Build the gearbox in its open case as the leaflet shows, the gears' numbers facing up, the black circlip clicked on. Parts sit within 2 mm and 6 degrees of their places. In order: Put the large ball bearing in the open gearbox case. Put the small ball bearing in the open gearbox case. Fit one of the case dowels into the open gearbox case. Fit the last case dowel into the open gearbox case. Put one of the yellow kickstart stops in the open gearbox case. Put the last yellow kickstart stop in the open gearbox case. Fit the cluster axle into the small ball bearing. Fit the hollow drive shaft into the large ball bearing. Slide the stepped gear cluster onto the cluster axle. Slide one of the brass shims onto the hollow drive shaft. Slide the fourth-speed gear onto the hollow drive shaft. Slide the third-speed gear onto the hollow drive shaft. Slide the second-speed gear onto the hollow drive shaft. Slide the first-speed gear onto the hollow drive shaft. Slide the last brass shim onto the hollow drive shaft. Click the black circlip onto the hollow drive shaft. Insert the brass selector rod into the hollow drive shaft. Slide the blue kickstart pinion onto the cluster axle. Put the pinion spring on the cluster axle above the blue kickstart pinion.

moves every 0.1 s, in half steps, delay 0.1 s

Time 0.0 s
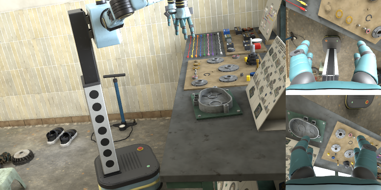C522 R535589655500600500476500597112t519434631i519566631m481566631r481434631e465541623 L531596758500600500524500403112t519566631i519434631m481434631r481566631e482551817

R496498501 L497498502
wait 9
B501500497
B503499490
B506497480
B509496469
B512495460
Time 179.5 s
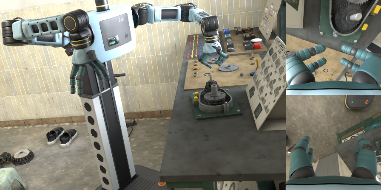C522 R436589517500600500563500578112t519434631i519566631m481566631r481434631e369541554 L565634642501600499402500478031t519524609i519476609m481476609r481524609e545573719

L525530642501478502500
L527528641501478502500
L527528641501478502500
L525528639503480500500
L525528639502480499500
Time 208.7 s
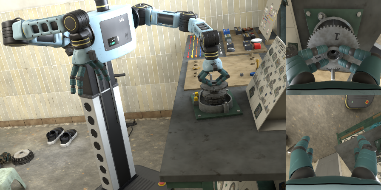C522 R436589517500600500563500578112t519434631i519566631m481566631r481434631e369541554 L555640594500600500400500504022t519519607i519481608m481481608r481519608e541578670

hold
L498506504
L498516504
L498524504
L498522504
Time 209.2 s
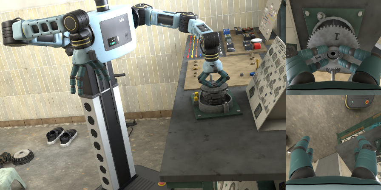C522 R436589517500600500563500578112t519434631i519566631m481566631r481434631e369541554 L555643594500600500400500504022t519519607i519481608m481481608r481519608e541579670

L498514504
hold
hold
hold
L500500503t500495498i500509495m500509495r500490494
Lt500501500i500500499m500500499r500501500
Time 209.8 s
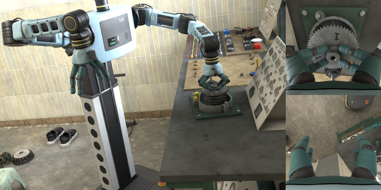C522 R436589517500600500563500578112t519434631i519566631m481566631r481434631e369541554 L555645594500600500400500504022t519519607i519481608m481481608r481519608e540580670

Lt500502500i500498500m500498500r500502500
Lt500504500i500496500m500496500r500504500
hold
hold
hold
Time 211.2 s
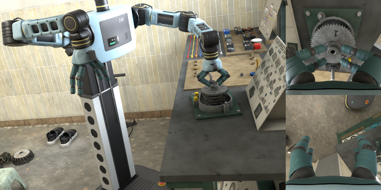C522 R436589517500600500563500578112t519434631i519566631m481566631r481434631e369541554 L555636595501600500400501504032t519524609i519476609m481476609r481524609e543575672

L498454600501494502500t500501501r500501501
L498492627501494502500m500499500r500501500
L500516638501492502500t500501500m500499500r500501500
L499528641501492502500
L497532641501492502500
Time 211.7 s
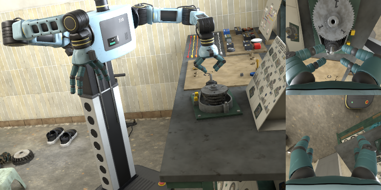C522 R436589518500600500563500578112t519434631i519566631m481566631r481434631e369541554 L555630616501600499400501500034t519525610i519475610m481475610r481525610e548574696

L497534641502492503500
L497534641502494503500
L497534641502494503500
L497534641501492502500
L497534641501492502500
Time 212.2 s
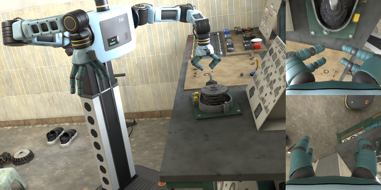C522 R436589517500600500563500578112t519434631i519566631m481566631r481434631e369541554 L555636644501600499400500495034t519525609i519475610m481475610r481525610e544574723

L497536641503492500500
L497534641503494500500
L495534639501494502500
L495532639501492502500
L497532638501492502500
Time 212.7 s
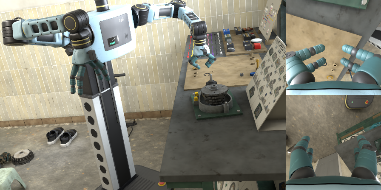C522 R436589518500600500563500578112t519434631i519566631m481566631r481434631e369541554 L554644673500600499401500490034t519525609i519475610m481475610r481525610e530567746

L497532638501492502500
L497532638500492500500
L497532638502492499500
L497532638502494499500e432464539
L497532638502494499500
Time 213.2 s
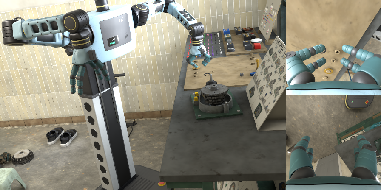C522 R436589518500600500563500578112t519434631i519566631m481566631r481434631e369541554 L554651701500600499401500484034t519525609i519475610m481475610r481525610e515558758

L497532638500492500500
L496532636500492500500
L496530631502492499500
L498526612502494499500
L497520588
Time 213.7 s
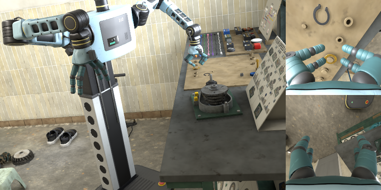C522 R436589518500600500563500578112t519434631i519566631m481566631r481434631e369541554 L554658728500600499402500479034t519525609i519475610m481475610r481525610e505552762

L497512555
hold
hold
hold
hold
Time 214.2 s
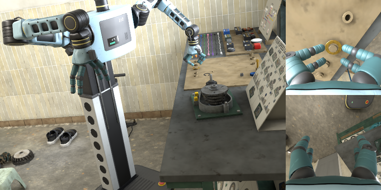C522 R436589518500600500563500578112t519434631i519566631m481566631r481434631e369541554 L554660737500600500402500478034t519525609i519475610m481475610r481525610e504551762

hold
hold
L499500498
L498500497
hold
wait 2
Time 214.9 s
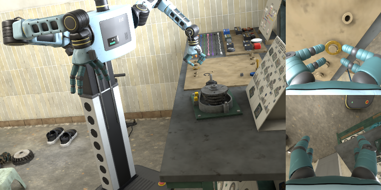C522 R436589518500600500563500578112t519434631i519566631m481566631r481434631e369541554 L553660737500600500402500478034t519525609i519475610m481475610r481525610e504551762

L498510501
L500522503
L500528503
L498528501
L498522501e507514500
L498514501
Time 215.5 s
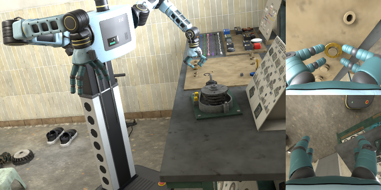C522 R436589518500600500563500578112t519434631i519566631m481566631r481434631e369541554 L554664737500600500402500478034t519525609i519475610m481475610r481525610e507554761

hold
L497502500500498500500
hold
L498500501
hold
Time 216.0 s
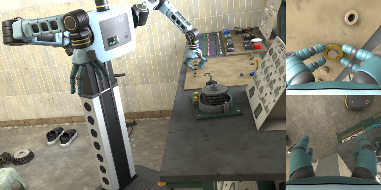C522 R436589518500600500563500578112t519434631i519566631m481566631r481434631e369541554 L554666737500600500403500477034t519525609i519475610m481475610r481525610e507555761

hold
Lt500495499i500504499m500504499r500496499
hold
Lt500495500i500504500m500505500r500495500
Lt500495500i500505500m500505500r500495500
Li500505500m500505500r500495500
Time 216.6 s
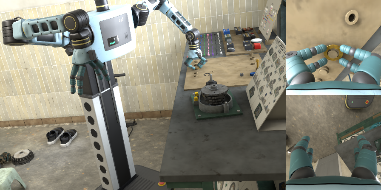C522 R436589518500600500563500578112t519434631i519566631m481566631r481434631e369541554 L554666737500600500403500477023t519519609i519479609m481480609r481520609e507555761

Lt500499499i500503499m500502499r500498499
Lt500497498i500505497m500505497r500495497
Lt500495497i500508496m500508496r500493496
L498498501i500507496m500508496
L498492501i500506497m500506497r500494497
L498480497
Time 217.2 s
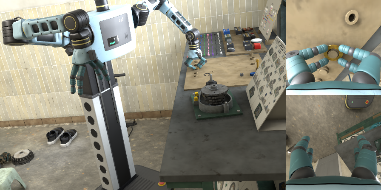C522 R436589518500600500563500578112t519434631i519566631m481566631r481434631e369541554 L554666737500600500403500477021t519518609i519482609m481481609r481518609e507554761

L499462488500502500500
L499448466
L499440433500504500500
L499442400500506500500i500507496m500507496
L501452379500506500500
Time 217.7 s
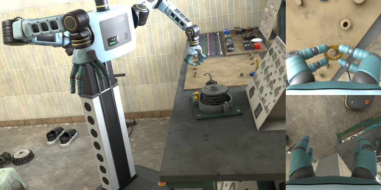C522 R436589518500600500563500578112t519434631i519566631m481566631r481434631e369541554 L554657730500600500402500479020t519518609i519482609m481481609r481518609e505552762

L501460369500506500500
L501466366500508500500
L500468364500508500500
L500468364498508501500
L500468364497506500500
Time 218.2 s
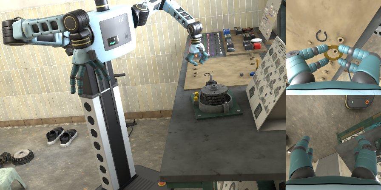C522 R436589518500600500563500578112t519434631i519566631m481566631r481434631e369541554 L554649703500600501401500484020t519518609i519482609m481481609r481518609e517558757

L500468364497506500500
L500468364499508498500
L500468364500508500500
L500468364500508500500
L500468364498506501500e574538399
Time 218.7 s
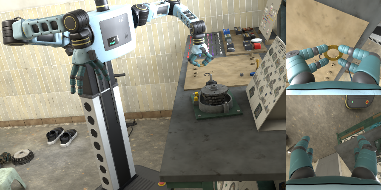C522 R436589518500600500563500578112t519434631i519566631m481566631r481434631e369541554 L554643675500600501401500489019t519517608i519482609m481481609r481518609e533569743

L498468366499508498500
L498466366499508498500m500507496r500493496
L498466366499508498500
L498466366497508500500
L500468364
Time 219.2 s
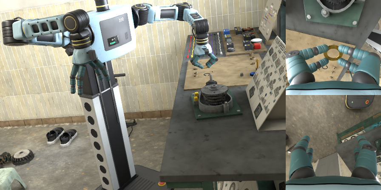C522 R436589518500600500563500578112t519434631i519566631m481566631r481434631e369541554 L555636647500600501400500494019t519517608i519482609m481481609r481518609e545575719

L500468364499506498500
L498468366499508498500
L498466366499508498500
L498468366499508498500
L501470366499508498500
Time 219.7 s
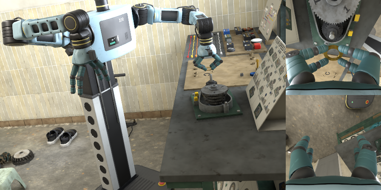C522 R436589517500600500563500578112t519434631i519566631m481566631r481434631e369541554 L555630618499600501400499499019t519517608i519482609m481481609r481518609e548575691

L500492374
L502528393496506498500
L500558424
L501570459
L501560484
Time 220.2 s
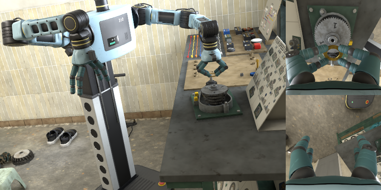C522 R436589517500600500563500578112t519434631i519566631m481566631r481434631e369541554 L555633595499600501400499503019t519517608i519482609m481481609r481518609e541576670

L502538499
hold
Li500506497m500506497r500494497
Li500505497m500505497r500495497
hold
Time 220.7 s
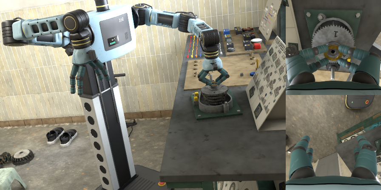C522 R436589517500600500563500578112t519434631i519566631m481566631r481434631e369541554 L555639594500600500400500503019t519517608i519482609m481481609r481518609e541578670

hold
hold
L500498507
hold
L500498507
hold
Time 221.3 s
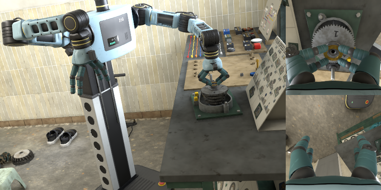C522 R436589517500600500563500578112t519434631i519566631m481566631r481434631e369541554 L555639594500600500400500503019t519517608i519482609m481481609r481518609e541578670

hold
hold
L500502503
L498506501
L498510501
L500512503
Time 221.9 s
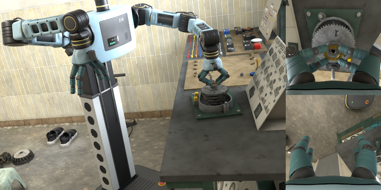C522 R436589517500600500563500578112t519434631i519566631m481566631r481434631e369541554 L555640594500600500400500503019t519517608i519482609m481481609r481518609e541579670

L500514503
L500514503
L500514503
L500512503
L500508503
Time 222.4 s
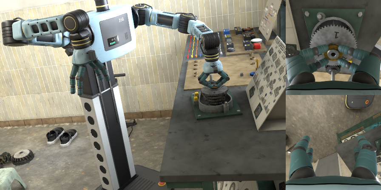C522 R436589517500600500563500578112t519434631i519566631m481566631r481434631e369541554 L555643594500600500400500503019t519517608i519482609m481481609r481518609e540580670

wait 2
Lt500497499
Lt500500499i500502498m500503498r500498498
Lt500505501i500497500m500498500r500503500
Lt500508502i500493501m500494501r500507501
Lt500508502i500492501m500493501r500507502
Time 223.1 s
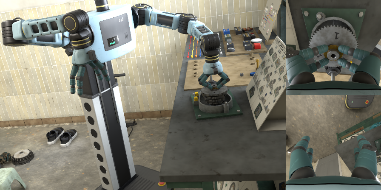C522 R436589517500600500563500578112t519434631i519566631m481566631r481434631e369541554 L555643594500600500400500503023t519520608i519481609m481481609r481519608e540580670

Lm500494501r500506501
Lt500501500i500498500m500497500r500503500
Lm500499500r500501500
L500494503
L500470503
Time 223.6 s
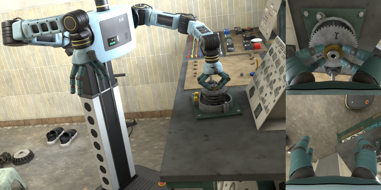C522 R436589517500600500563500578112t519434631i519566631m481566631r481434631e369541554 L555643594500600500400500503034t519525610i519475610m481475610r481525610e540580670

L499442506
L502410519
L502398539500502500500
L506426574
L510472608501504502500
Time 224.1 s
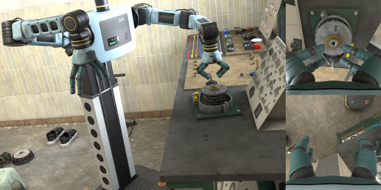C522 R436589517500600500563500578112t519434631i519566631m481566631r481434631e369541554 L556628599501600499400501504034t519525610i519475610m481475610r481525610e544574676

L510512633
L512534642501504502500
L511544643503504500500
L509548641
L508550642504504502500
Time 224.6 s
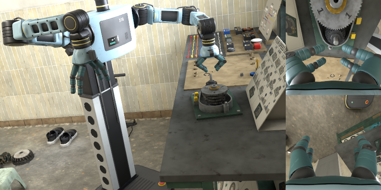C522 R436589518500600500563500578112t519434631i519566631m481566631r481434631e369541554 L558634626501600499400501507034t519525610i519475610m481475610r481525610e548576703

L509550641501504502500
L511550643501504502500
L511550643501504502500
L511548643
L509548641501504502500
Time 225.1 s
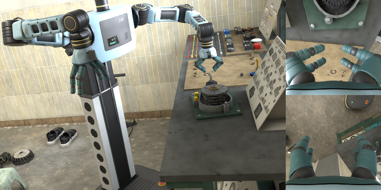C522 R436589518500600500563500578112t519434631i519566631m481566631r481434631e369541554 L561644655501600499400501509034t519525610i519475610m481475610r481525610e541575728

L509548641
L511546640501504502500
L511546640
L511546640502504499500
L510546638502504499500
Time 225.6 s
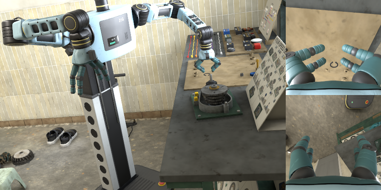C522 R436589518500600500563500578112t519434631i519566631m481566631r481434631e369541554 L563654683500600500401500512034t519525610i519475610m481475610r481525610e530568746

L509546634
L507538615500502500500
L506530591500502500500
L502516556
hold
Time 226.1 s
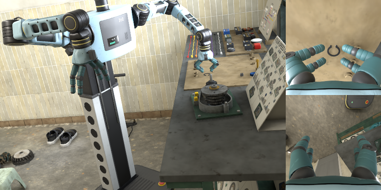C522 R436589518500600500563500578112t519434631i519566631m481566631r481434631e369541554 L565662705500600499401500514034t519525610i519475610m481475610r481525610e523563752

L498502511
hold
hold
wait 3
L498500497
hold
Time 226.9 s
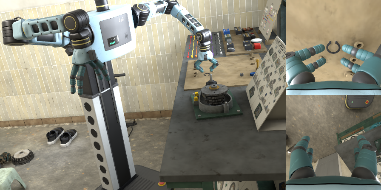C522 R436589518500600500563500578112t519434631i519566631m481566631r481434631e369541554 L565662706500600500401500514034t519525610i519475610m481475610r481525610e523563753

hold
hold
hold
L498510501500496500500t500499499i500502499m500502499r500498499
L498522501500492500500t500497499i500505498m500505498r500495498
L498528501t500499499i500502499m500502499r500498499
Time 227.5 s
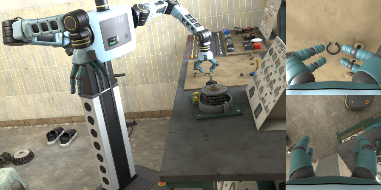C522 R436589518500600500563500578112t519434631i519566631m481566631r481434631e369541554 L565664706500600500401500512032t519524609i519476609m481476609r481524609e524563752

L498528501t500497498i500504498m500504498r500496498
L498520501t500499500i500499501m500499501r500501501
L498514501t500500501i500499501m500499501r500501501
Lt500501501
hold
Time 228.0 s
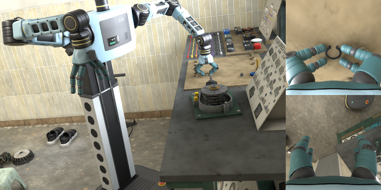C522 R436589518500600500563500578112t519434631i519566631m481566631r481434631e369541554 L565668706500600500401500510029t519522609i519478609m481478609r481522609e525565751

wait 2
Lt500489500i500511500m500511500r500489500
Lt500498499i500503499m500503499r500497499
Lt500496498i500506497m500506497r500494497
Lt500495497i500509495m500509495r500492495
hold
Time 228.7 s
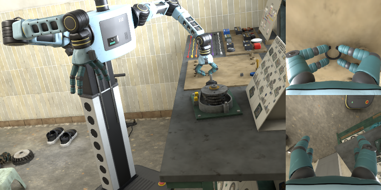C522 R436589518500600500563500578112t519434631i519566631m481566631r481434631e369541554 L565668706500600500401500510018t519517607i519484607m481484607r481516607e525565751

Lt500496499i500506498m500506498r500494498
L498498501t500495498i500507497r500493497
L498494501i500507496m500507496
L498482494r500493496
L498464481i500508495
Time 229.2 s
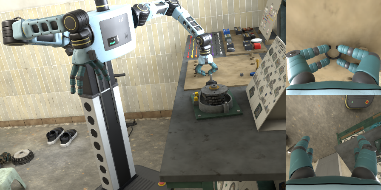C522 R436589518500600500563500578112t519434631i519566631m481566631r481434631e369541554 L565667706500600500401500510016t519516608i519484608m481484608r481516608e525565751

L495448454500498500500
L491440419
L488440388500498500500
L488444371500498500500
L488446366500498500500
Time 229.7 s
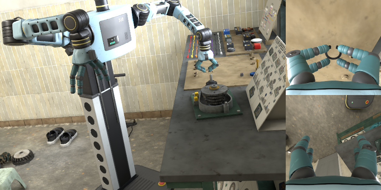C522 R436589518500600500563500578112t519434631i519566631m481566631r481434631e369541554 L563656689500600500400500509016t519516608i519484608m481485608r481515608e528567748

L487448364e556534432
L486448362500498500500
L486448362500498500500
L486446362
L486446362499498498500
